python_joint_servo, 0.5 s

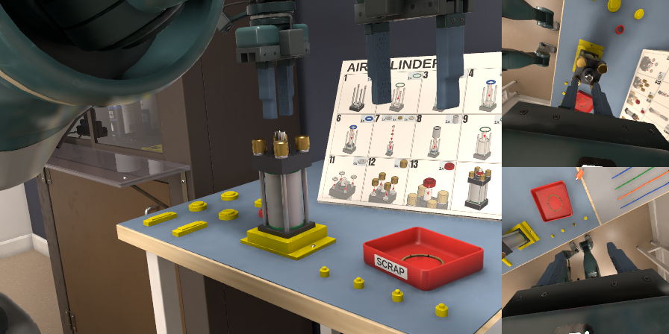R joints 126 62 -113 124 -72 89 -108, 361 -248 251, 1 0 -100, -23 -97 0, 78. L joints 105 18 -99 94 -76 85 -12, 443 25 216, 0 0 -100, 100 6 0, 26. Torso joints 418. Base. Camera -113 -530 310, 65 73 -22, 73 -68 -8
right.servo_j([2.194, 1.076, -1.970, 2.163, -1.258, 1.546, -1.881])
right.gripper.move(0.078)
left.servo_j([1.837, 0.313, -1.733, 1.636, -1.325, 1.482, -0.217])
left.gripper.move(0.026)
torso.move(0.418)
base.move(0.000, 0.000, 0.000)

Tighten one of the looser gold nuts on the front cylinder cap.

right.servo_j([2.196, 1.076, -1.969, 2.162, -1.256, 1.547, -1.881])
left.servo_j([1.917, 0.258, -1.836, 1.677, -1.254, 1.372, 0.900])
